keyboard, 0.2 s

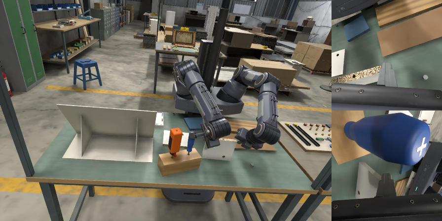R 252 553 741, 3 73 68, -31 -64 70, 0. L 424 554 740, -3 73 69, 91 30 -27, 0. Base. Camera 682, 5 49 87, 99 -11 0

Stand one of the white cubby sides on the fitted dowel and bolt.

R> f2 L> f1
